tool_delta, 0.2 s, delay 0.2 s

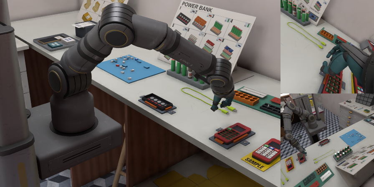R 254 573 1066, -20 96 22, 78 2 62, 7, tips 15 25 90, 15 54 92, 5 36 62. Base. Camera 640, 0 44 90, 100 0 0

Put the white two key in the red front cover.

R617502531523504481500t500500500i500500499m500500500 B500500500
